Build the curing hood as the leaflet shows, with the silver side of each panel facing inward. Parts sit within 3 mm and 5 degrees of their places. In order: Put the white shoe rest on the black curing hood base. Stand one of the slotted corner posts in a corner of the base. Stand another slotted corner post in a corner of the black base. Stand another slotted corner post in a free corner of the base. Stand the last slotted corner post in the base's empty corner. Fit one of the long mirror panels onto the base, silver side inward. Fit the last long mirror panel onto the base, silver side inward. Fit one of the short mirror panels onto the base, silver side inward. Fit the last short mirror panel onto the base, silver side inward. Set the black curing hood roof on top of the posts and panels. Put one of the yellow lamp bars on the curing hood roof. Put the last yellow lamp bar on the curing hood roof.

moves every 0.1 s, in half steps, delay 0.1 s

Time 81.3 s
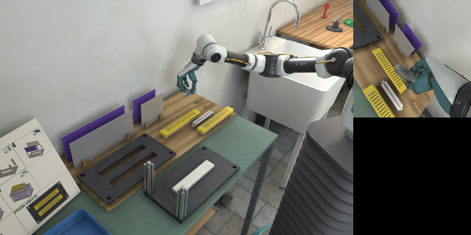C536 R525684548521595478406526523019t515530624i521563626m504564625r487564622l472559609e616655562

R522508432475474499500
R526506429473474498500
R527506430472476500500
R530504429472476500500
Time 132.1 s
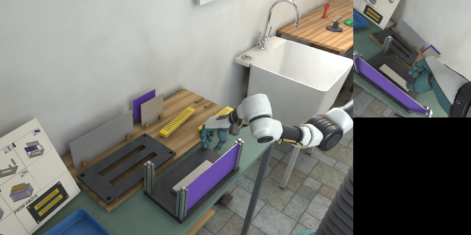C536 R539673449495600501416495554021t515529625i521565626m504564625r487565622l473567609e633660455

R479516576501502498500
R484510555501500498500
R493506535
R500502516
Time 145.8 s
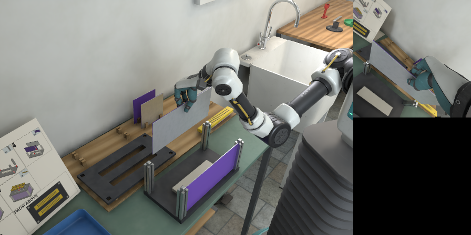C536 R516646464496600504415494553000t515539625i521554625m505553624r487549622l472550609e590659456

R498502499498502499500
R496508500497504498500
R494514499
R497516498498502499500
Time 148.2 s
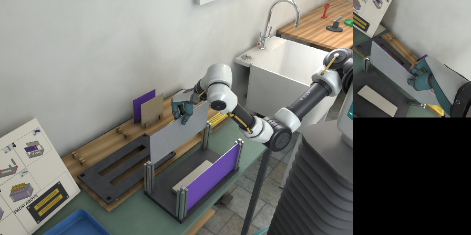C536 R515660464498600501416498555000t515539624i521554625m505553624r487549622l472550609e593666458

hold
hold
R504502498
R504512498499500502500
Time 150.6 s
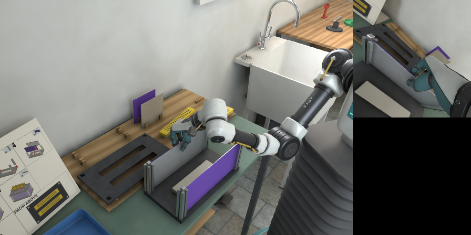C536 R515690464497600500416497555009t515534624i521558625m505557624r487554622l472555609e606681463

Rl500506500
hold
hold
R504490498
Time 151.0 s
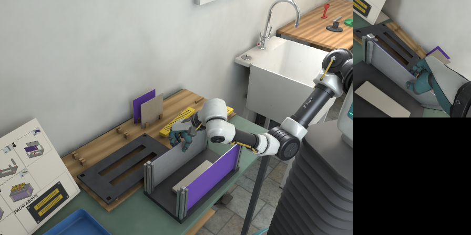C536 R515690464497600500416497555021t515529624i521564625m505564625r487564622l472565609e606681463

R504480498
R503466499
R503454499
R502442501
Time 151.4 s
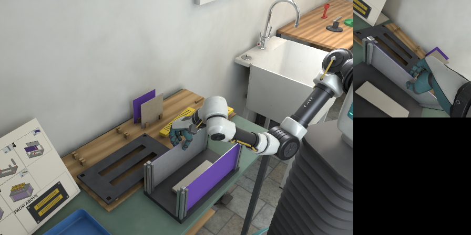C536 R515686464497600500416497555020t515529624i521564625m505564625r487564622l472567609e605679462

R500436504
R494440518
R488452537
R478472561m499500500
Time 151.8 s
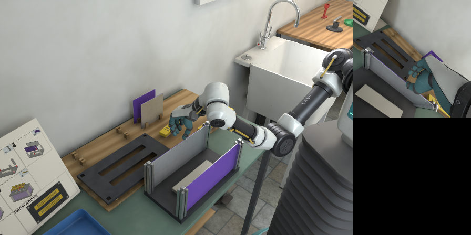C536 R514674466497600500416497555020t515529624i521564625m505564625r487564622l472567609e599674462

R469490579502500501500
R464502592
R462508596
R462510596
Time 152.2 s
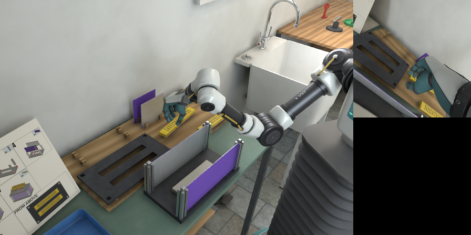C536 R509671480497600501416497555020t515529624i521564625m504564625r487564622l472567609e592673476

R462510596502500501500
R462508596
R463508594
R464508597
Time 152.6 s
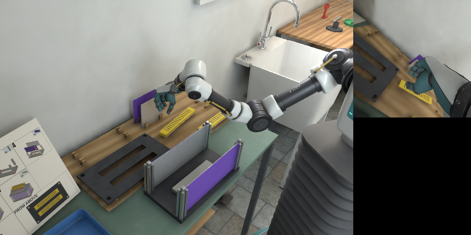C536 R499675504497600501416497555020t515529624i521564625m504564625r487564622l472567609e587672494

R464510597503502502500
R463510594
R465510586
R473510573501500503500
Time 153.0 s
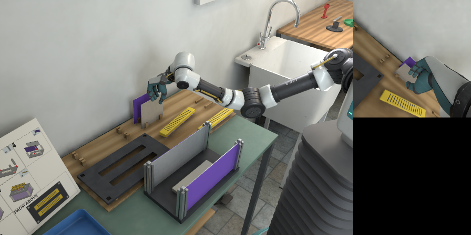C536 R491678522497600502417496555020t515529624i521564625m504564625r487564622l472567609e584666507

R481512552
R491508527
R498504511
hold
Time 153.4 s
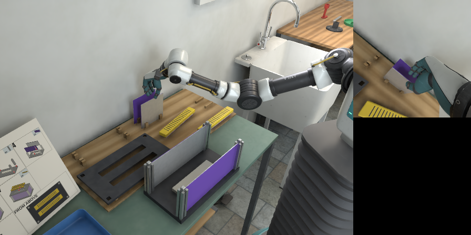C536 R485681537496600502417495555020t515529624i521564625m504564625r487564622l472567609e583662513

hold
hold
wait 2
R502504497
R502512497
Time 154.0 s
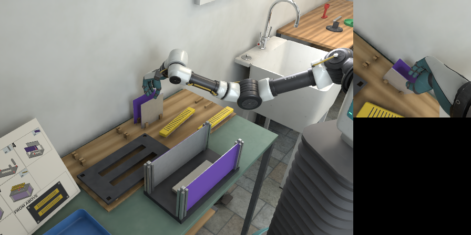C536 R485681538496600503417495555020t515529624i521564625m504564625r487564622l472567609e583662513

R504524498
R503530499
R503530499
R503526499
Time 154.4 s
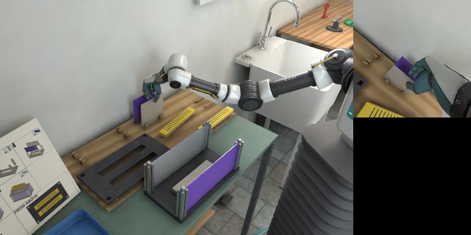C536 R485687537496600503417495555020t515529624i521564625m504564625r487564622l472567609e584664513

R505518499
R504508498
hold
hold
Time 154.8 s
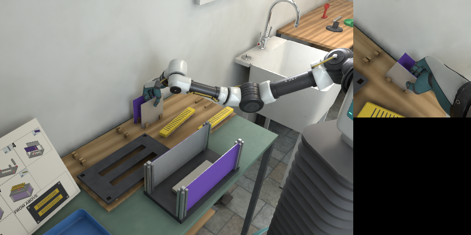C536 R485692537496600503417495555020t515529624i521564625m504564625r487564622l472567609e585665513

hold
hold
hold
R503494499
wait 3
Rt500505500i500495500m500495500r500495500l500495500
hold
Rt500505500i500494500m500495500r500495500l501495500
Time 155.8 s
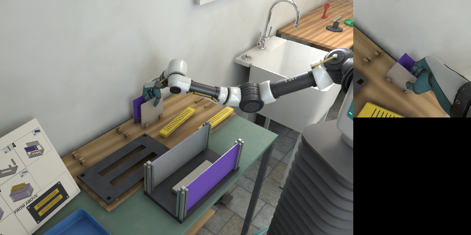C536 R485692537496600503417495555019t515530624i521564626m504563625r487564622l472566609e585665513

Rt500505500i500494500m500495500r500494500l501495500
Ri500494500m500495500r500495500l500495500
Rt499504500i500494500m500495500r500494500
Rt499505500i500494500m500494500r500495500l500495500
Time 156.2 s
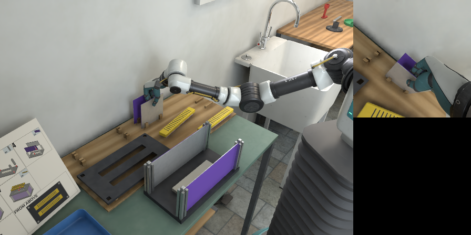C536 R485692537496600503417495555005t516536624i521556626m504557626r487556622l473559609e585665513

Rt500501500i500498500m500499500r500494500l500493500
Rt501506498i499496498m501499499
Rt501512495i499494496m501499498
R503496499t501515494i499492496m500498498
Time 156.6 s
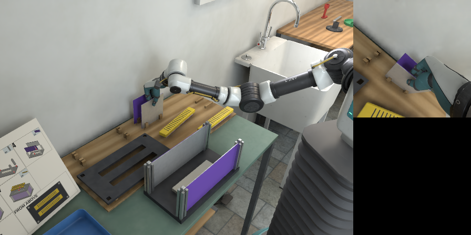C536 R485691537496600503417495555002t515537625i521554626m504553625r487550622l472552609e585665513

Rm500498499r501497499
R503492499i499490497m500497499r501496498l500498500
R503486499
R504476498
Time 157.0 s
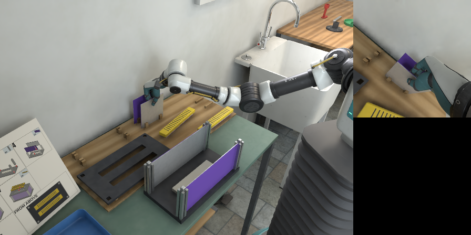C536 R485692537496600503417495555000t516539624i521554625m504553624r487550622l472551609e585665513

R504464498r501498499
R503458499
R503456499
R504462498
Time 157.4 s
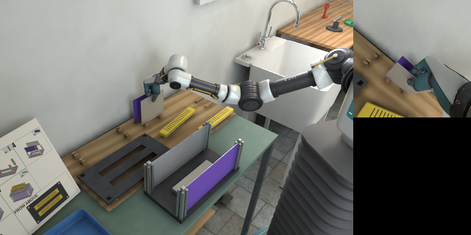C536 R485686538496600503417495555000t516539624i521553626m504552624r488549622l472549609e584663513

R504472498
R504484498
hold
hold
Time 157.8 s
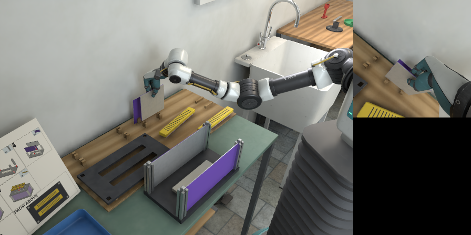C536 R485680537496600503417495555000t516539624i521553626m504552624r488549622l472549609e583661513

hold
R504486489502496501500
R507476476502490501500
R510460455500482500500
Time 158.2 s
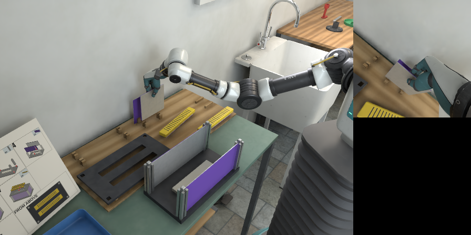C536 R485680537496600503416495554000t516539624i521553626m504552624r488549622l472549609e583662513

R513446438498476499500
R516432426500472500500
R517428420500470500500
R517426417500468500500
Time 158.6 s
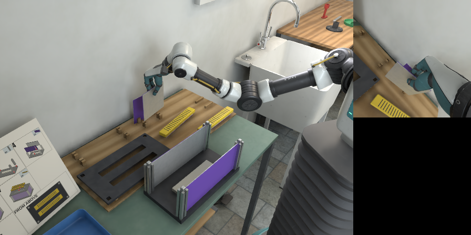C536 R487671527495600502410495542000t516539624i521553626m504552624r488549622l472549609e582662510

R515426416497466501500
R515428416497466501500
R518434415500466500500
R519446413500466500500
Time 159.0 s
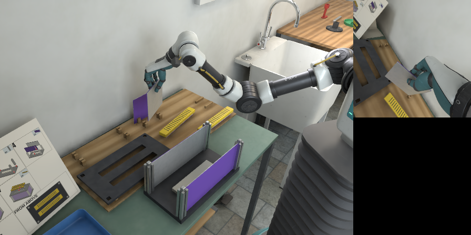C536 R490655507494600500401494516000t516539624i521553626m504552624r488549622l472549609e578658502

R518460411498464499500
R517478408498464499500
R518490406500464500500
R518494406499462502500
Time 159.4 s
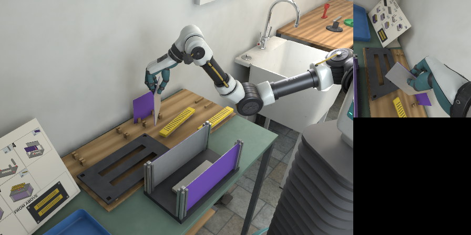C536 R493647488495600499401495490000t516539624i521553626m504552624r488549622l472549609e576654492

R518494406499462502500
R518496406498462499500
R518498404498462499500
R518496404499464502500
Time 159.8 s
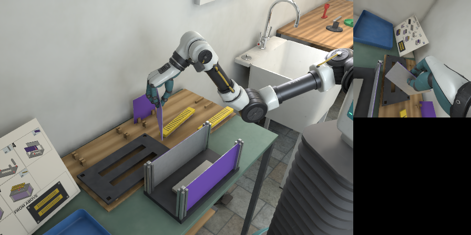C536 R496647467495600497408494462000t516539624i521553626m504552624r488549622l472549609e577654481

R518496404499464502500m500499499r500499500
R518496406500462500500
R518496406498462499500
R518496406498464499500
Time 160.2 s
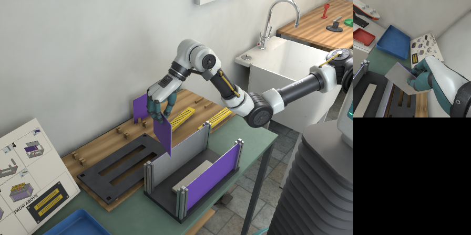C536 R499647447496600495422494438000t516539624i521553626m504552624r488549622l472549609e578651471

R517498408499464502500
R515504423499470502500
R512512440499476502500
R510516464500486500500
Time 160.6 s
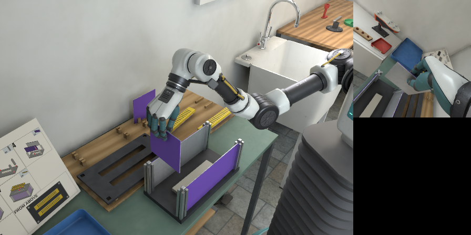C536 R502647428497600494440494420000t516539624i521553626m504552624r488550622l472549609e580646462

R506518482500494500500
R503512495
R504506498
hold
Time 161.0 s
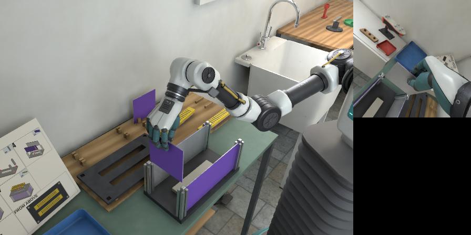C536 R503651423498600494446494416000t516539624i521553626m504552624r488550622l472549609e581646461

Rt501512496m500498500r500497499
R503496499
hold
hold
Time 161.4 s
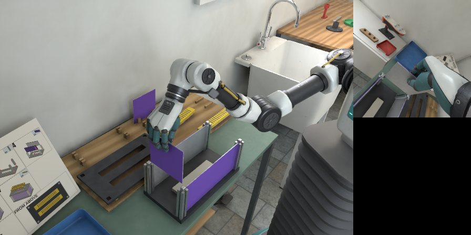C536 R503652423498600494446494416000t516539624i521553626m504552625r487549622l472549609e581647461

hold
R504496498499498502500
hold
R505498499498500503500
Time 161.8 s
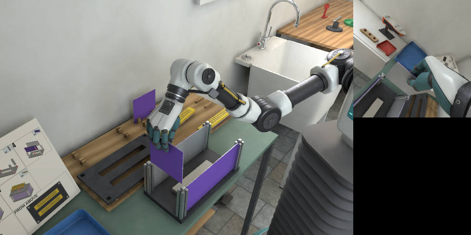C536 R503652423497600494446493416000t516538624i521553626m504552625r487549622l472549609e581647461

R504500500
R504506498501500503500
R504508498
R504514498
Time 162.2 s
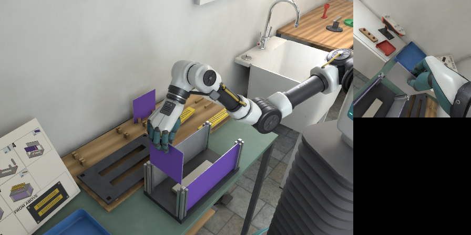C536 R503653422495600493446492416000t516538624i521553626m504552625r487549622l472549609e581649461

R503516499
R503520499
R503520499
R503514499
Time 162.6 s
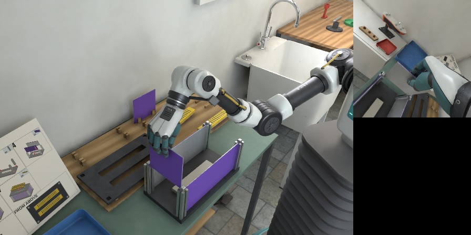C536 R503658423495600493446492416000t516538624i521553626m504552625r487549622l472549609e583651461

R504506498
R504502498
hold
hold
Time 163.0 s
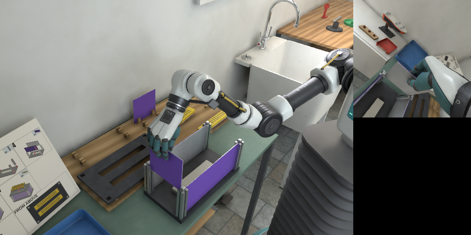C536 R503660422495600493446492416000t516538624i521553626m504552625r487549622l472549609e583653461

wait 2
R503502499
R503512499
R504530500
R504546498
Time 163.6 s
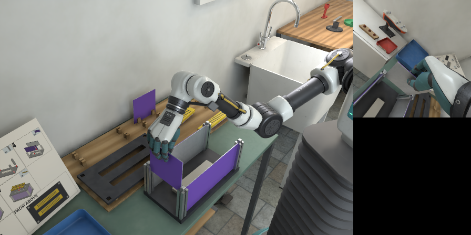C536 R503663422495600493446492416000t516538624i521553626m504552625r487549622l472549609e584654461

R504562498
R504572498
R503576499
R503570499
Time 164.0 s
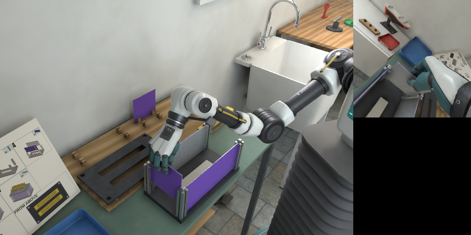C536 R503677422495600493446492416000t516538624i521553626m504552625r487549622l472549609e587660462

R503554499
R503538499
R503522499
R504510498
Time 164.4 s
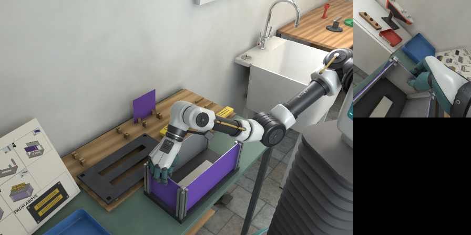C536 R503689422495600493446492416000t516538624i521553626m504552625r487549622l472549609e590665464

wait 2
Rt500506498i500495498m500499499r500499500
Rt501500500i500499500m500499500r500499500
Rt500498500i500502500m500502500r500502500l500502500
Rt500496500i500504500m500505500r500505500l499504500
Rt500491500i500510499m500512500r500515499l499514501
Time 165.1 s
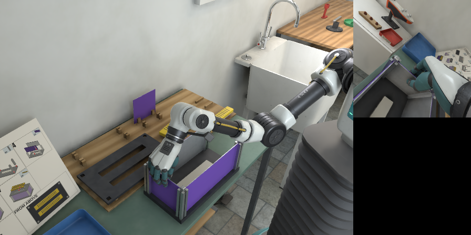C536 R503689422495600493446492416001t516537624i521554626m504552625r487548622l472549609e590666464

Rt500490500i500512500r500512500l500515500
Rt500495500i500508500r501508499l500510500
Ri500503500r501505500l501506500
Rl501503500
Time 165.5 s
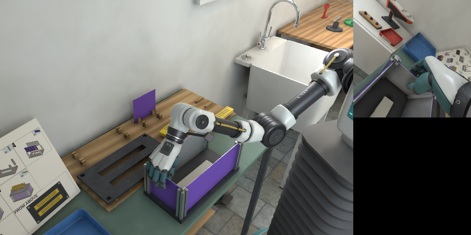C536 R503690422495600493446492416020t516528624i521564626m504562625r487561622l471563609e590666464

Ri500499500
hold
hold
R503490499
R503480499
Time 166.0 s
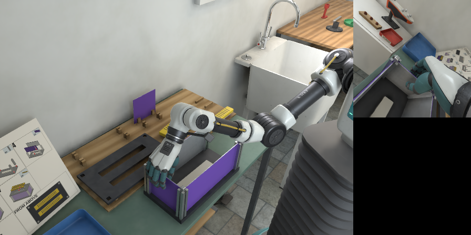C536 R503690422495600493446492416021t516529624i521564626m504564625r488565622l472567609e590666464

R503466499
R502456501
R499452509500502500500
R498456522500508500500
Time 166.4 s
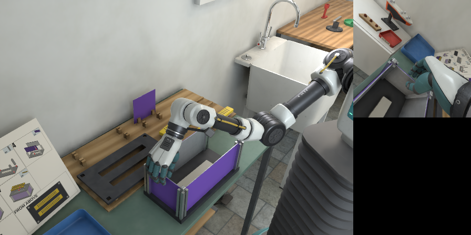C536 R503684423495600493446492416021t516529624i521564626m504564625r488565622l472567609e589664463

R492466544500516500500
R487478565500524500500
R483492583500532500500
R482498594500536500500
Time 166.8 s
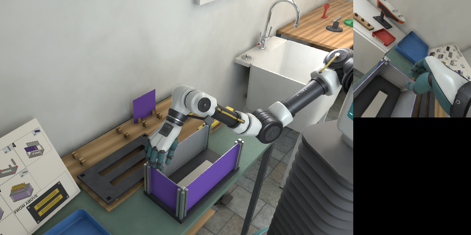C536 R502677430495600493439491421021t516529624i521564626m504564625r488565622l472567609e587664467

R480500597500536500500
R481500595501536498500
R480500597503538499500
R480500597502538501500
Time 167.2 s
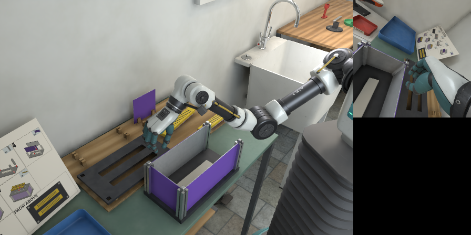C536 R496678453494600495419492442021t516529624i521564626m504564625r488565622l472567609e587669478

R481498595500536500500
R481498598500536500500
R480500597501536498500
R481500595501536498500
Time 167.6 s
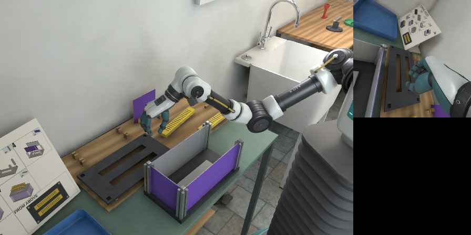C536 R492678474493600497406492467021t516529624i521564626m504564625r488565622l472567609e586670490

R480498597502538501500
R481500595502538501500
R481498595500536500500
R480498597500536500500
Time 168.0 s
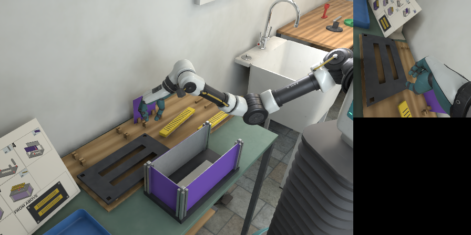C536 R487679496493600499400493494021t516529624i521564626m504564625r488565622l472567609e585669500

R480500597502536501500
R480500597502536501500
R480498597500538500500
R481498595501538498500
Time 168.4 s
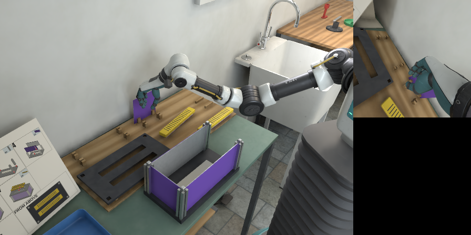C536 R482680517493600501402493521021t516529624i521564626m504564625r488565622l472567609e583664507

R483498592503536499500
R483500588502532501500
R487504569500526500500
R490504552502520501500
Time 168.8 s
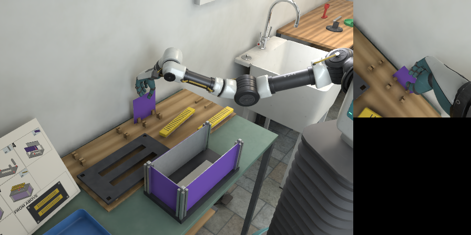C536 R477681538495600502411494546021t515529624i521564626m504564625r488565622l472567609e578655511

R495504527502512501500
R501502510
R503500502
hold
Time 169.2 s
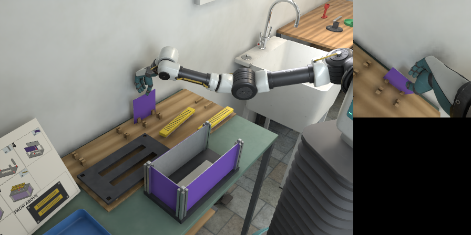C536 R475683545495600503416494554021t515529624i521564626m504564625r488565622l472567609e576649511

hold
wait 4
R505496496
hold
hold
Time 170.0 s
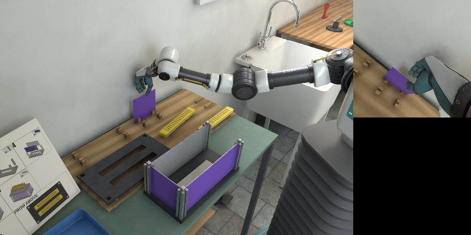C536 R475683545495600503416494554021t515529624i521564626m504564625r488565622l472567609e576649511

hold
R505502499500502500500
R505508499
R505518499
R505524499
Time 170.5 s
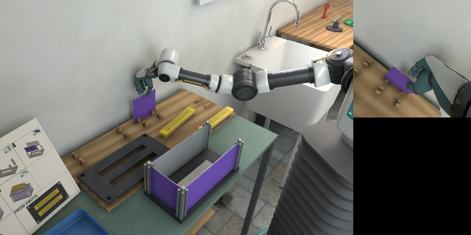C536 R476685545495600503417494555021t515529624i521564626m504564625r488565622l472567609e576650511

R505528499500502500500
R505522499
R505514499
R505506499
